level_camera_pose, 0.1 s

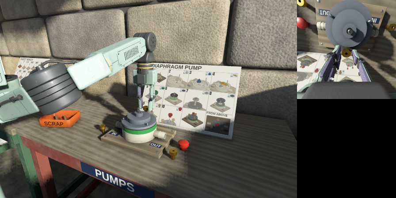R -14 251 652, 0 100 0, -94 0 34, 33. Base. Camera 372, 0 33 95, 100 1 0
R497563413500600500406500534033 B500500500

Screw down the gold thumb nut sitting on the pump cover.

R496563413500600500406500535010
